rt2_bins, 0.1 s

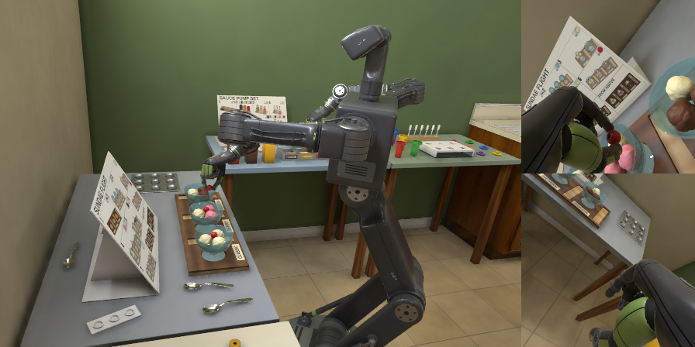R 240 -424 235, 0 0 -100, 81 58 0, 29, tips 15 16 125, 15 77 126, 6 43 74, -10 40 66, -22 39 59. L 500 95 148, 2 35 -93, -83 -52 -22, 7, tips 15 -31 124, 15 -62 126, 6 -44 70, -10 -40 62, -21 -39 56. Base. Camera -25 1255 722, 26 -89 -38, -95 -31 8

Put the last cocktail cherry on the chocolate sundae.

0 128 128 128 128 128 128 179 128 128 128 128 128 128 128 128 128 128 128 128 128 128 128 142 113 126 128 127 129 255 128 128 128 128 128 128 128 128 128 128 128 128 128 128 128 128 128 128
